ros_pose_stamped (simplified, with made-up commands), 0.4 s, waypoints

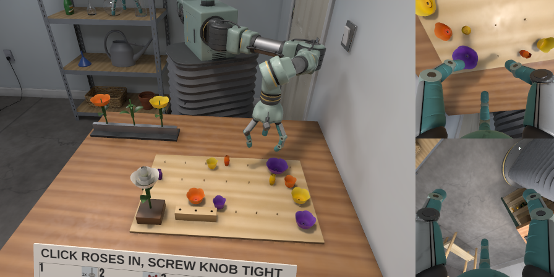R 348 -399 344, 0 0 -100, 0 100 0, 142, tips 0 -82 147, 71 41 147, -71 41 147. L 65 664 123, 0 -1 -100, 100 -5 0, 82, tips 0 49 146, 42 -24 147, -42 -25 147. Base. Camera 492 1307 672, -28 -76 -58, -94 34 0
right_pose: {position: {x: 0.3481, y: -0.3992, z: 0.3437}, orientation: {x: 0.000, y: -1.000, z: -0.001, w: 0.001}}
right_gripper: {position: 0.1421}
right_thumb: {thumb_x: 0.0000, thumb_y: -0.0818, thumb_z: 0.1467}
right_index: {index_x: 0.0707, index_y: 0.0408, index_z: 0.1467}
right_middle: {middle_x: -0.0707, middle_y: 0.0408, middle_z: 0.1467}
left_pose: {position: {x: 0.0646, y: 0.6639, z: 0.1234}, orientation: {x: 0.726, y: 0.687, z: -0.003, w: 0.004}}
left_gripper: {position: 0.0823}
left_thumb: {thumb_x: 0.0000, thumb_y: 0.0495, thumb_z: 0.1464}
left_index: {index_x: 0.0424, index_y: -0.0243, index_z: 0.1466}
left_middle: {middle_x: -0.0425, middle_y: -0.0245, middle_z: 0.1467}
base: {forward: 0.0000, left: 0.0000, turn_left: 0.000}

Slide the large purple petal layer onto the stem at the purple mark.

right_pose: {position: {x: 0.3478, y: -0.3989, z: 0.3436}, orientation: {x: 0.000, y: -1.000, z: -0.001, w: 0.000}}
left_pose: {position: {x: 0.0234, y: 0.7002, z: 0.0784}, orientation: {x: 0.708, y: 0.706, z: 0.001, w: 0.001}}
left_gripper: {position: 0.0825}
left_thumb: {thumb_x: 0.0000, thumb_y: 0.0496, thumb_z: 0.1464}
left_index: {index_x: 0.0430, index_y: -0.0243, index_z: 0.1465}
left_middle: {middle_x: -0.0431, middle_y: -0.0251, middle_z: 0.1467}
